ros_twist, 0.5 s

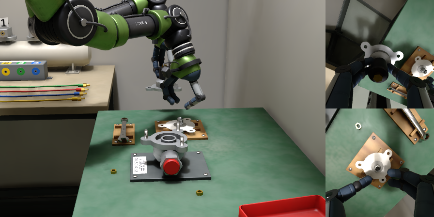R 489 135 75, -10 9 -99, -70 70 14, 30, tips 0 -24 129, 12 23 130, -12 23 131. L 458 324 121, 0 1 -100, 42 -91 0, 26, tips 0 22 145, 12 -21 146, -12 -21 146. Base. Camera 366 -1021 457, 6 95 -32, 100 -6 0

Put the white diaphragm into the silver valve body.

right_twist: {linear: {x: 0.001, y: -0.002, z: -0.005}, angular: {x: 0.00, y: 0.00, z: 0.00}}
right_gripper: {position: 0.030}
right_thumb: {thumb_x: 0.000, thumb_y: 0.000, thumb_z: 0.000}
right_index: {index_x: 0.000, index_y: 0.000, index_z: 0.000}
right_middle: {middle_x: 0.000, middle_y: 0.000, middle_z: 0.000}
left_twist: {linear: {x: 0.000, y: 0.000, z: 0.000}, angular: {x: 0.00, y: 0.00, z: 0.00}}
left_gripper: {position: 0.011}
left_thumb: {thumb_x: 0.000, thumb_y: 0.000, thumb_z: 0.000}
left_index: {index_x: 0.000, index_y: 0.000, index_z: 0.000}
left_middle: {middle_x: 0.000, middle_y: 0.000, middle_z: 0.000}
cmd_vel: {linear: {x: 0.000, y: 0.000}, angular: {z: 0.000}}
